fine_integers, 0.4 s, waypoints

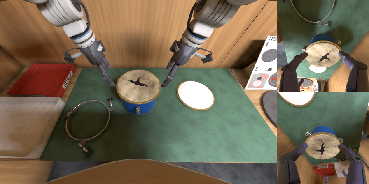R 410 -111 238, 8 24 -97, -95 33 0, 87, tips 0 -52 146, 0 52 147. L 410 113 239, 8 -24 -97, 95 31 0, 87, tips 0 53 146, 0 -51 146. Base. Head 0 53. Camera 97 0 546, 59 0 -80, 0 -100 0
40993,-11138,23773,-16979,23801,2260,8724,0,-5215,14608,0,5169,14679,41022,11290,23870,17124,23687,-2192,8741,0,5253,14580,0,-5149,14647,0,0,0,17,9301

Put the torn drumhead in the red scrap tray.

40864,-11132,17220,-16974,23796,2240,8763,0,-5224,14621,0,5175,14690,40882,11161,17210,17122,23683,-2165,8778,0,5226,14596,0,-5183,14645,-3,-27,-1,44,9295
